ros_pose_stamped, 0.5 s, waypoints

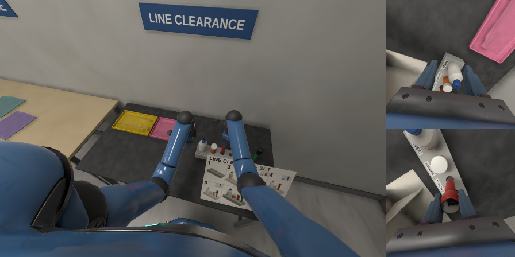R 611 -62 1016, 0 -1 -100, 96 -27 0, 35. L 541 154 1049, 10 -2 -99, 96 26 10, 56. Base. Camera 105 19 1750, 60 15 -78, 24 -97 0
right_pose: {position: {x: 0.6106, y: -0.0615, z: 1.0160}, orientation: {x: 0.797, y: 0.604, z: -0.002, w: 0.003}}
right_gripper: {position: 0.0351}
left_pose: {position: {x: 0.5412, y: 0.1541, z: 1.0489}, orientation: {x: 0.609, y: 0.792, z: 0.026, w: 0.046}}
left_gripper: {position: 0.0565}
base: {forward: 0.0000, left: 0.0000, turn_left: 0.000}

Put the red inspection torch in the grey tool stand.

right_pose: {position: {x: 0.6099, y: -0.0618, z: 1.0046}, orientation: {x: 0.797, y: 0.605, z: 0.000, w: 0.003}}
right_gripper: {position: 0.0302}
left_pose: {position: {x: 0.5410, y: 0.1531, z: 1.0492}, orientation: {x: 0.609, y: 0.792, z: 0.026, w: 0.045}}
